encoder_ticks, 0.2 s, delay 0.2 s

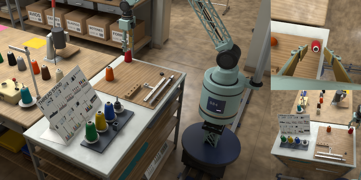R joints 88 33 99 0 48 2, 58 -770 142, 0 0 -100, -100 0 0, 78. Torso joints 67. Camera 1784 256 1155, -71 -40 -58, -48 88 0
3049,2425,3177,2050,2591,2071,78,67

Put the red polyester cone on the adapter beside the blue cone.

3049,2447,3194,2051,2550,2071,78,67
